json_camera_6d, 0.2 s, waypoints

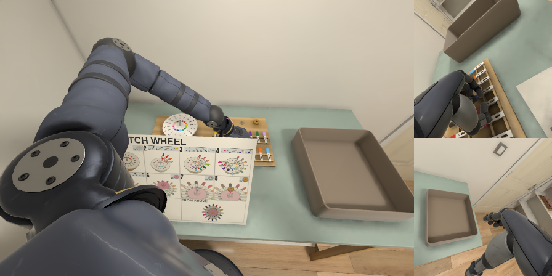R 422 53 249, 0 62 78, 68 -57 46, 96, tips 15 -12 123, 21 106 124, 4 106 125, -13 107 122, -28 104 102. L 129 59 738, 3 62 78, -100 3 2, 4, tips 18 -34 107, 18 -61 108, 6 -44 74, -10 -41 66, -22 -39 59. Base. Head 43 51. Camera 645, 0 -62 -78
{"right": {"position": [0.422, 0.053, 0.249], "rotation": [-0.736, -0.529, 0.422, 0.677, -0.575, 0.460], "gripper": 0.096, "thumb": [0.015, -0.012, 0.123], "index": [0.021, 0.106, 0.124], "middle": [0.004, 0.106, 0.125], "ring": [-0.013, 0.107, 0.122], "little": [-0.028, 0.104, 0.102]}, "left": {"position": [0.129, 0.059, 0.738], "rotation": [0.010, 0.782, -0.623, -0.999, 0.027, 0.018], "gripper": 0.004, "thumb": [0.018, -0.034, 0.107], "index": [0.018, -0.061, 0.108], "middle": [0.006, -0.044, 0.074], "ring": [-0.010, -0.041, 0.066], "little": [-0.022, -0.039, 0.059]}, "base": [0.000, 0.000, 0.000], "head": [0.742, 0.897]}

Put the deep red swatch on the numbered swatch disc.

{"right": {"position": [0.421, 0.053, 0.249], "rotation": [-0.736, -0.528, 0.423, 0.677, -0.575, 0.460], "gripper": 0.096, "thumb": [0.015, -0.012, 0.123], "index": [0.021, 0.106, 0.124], "middle": [0.004, 0.106, 0.125], "ring": [-0.013, 0.107, 0.122], "little": [-0.028, 0.104, 0.102]}, "left": {"position": [0.128, 0.059, 0.738], "rotation": [0.014, 0.782, -0.623, -0.999, 0.030, 0.014], "gripper": 0.004, "thumb": [0.018, -0.034, 0.107], "index": [0.018, -0.061, 0.108], "middle": [0.006, -0.044, 0.074], "ring": [-0.010, -0.041, 0.066], "little": [-0.021, -0.039, 0.059]}, "base": [0.000, 0.000, 0.000], "head": [0.740, 0.896]}
